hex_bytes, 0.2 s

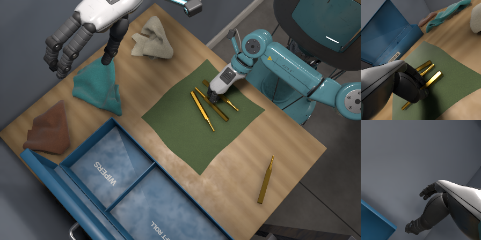R -148 434 228, -47 74 -48, -52 -67 -53, 80, tips 15 -1 124, 21 94 125, 4 95 125. L 127 907 371, 1 100 1, 72 -2 70, 10, tips 15 -34 123, 21 -59 125, 4 -59 125. Base. Camera 1773, 1 96 29, 100 -1 0

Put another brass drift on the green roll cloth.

8008008008008008002948008008008008008008008008007F87C4803800800800FFF800800800800800800800800800800800800
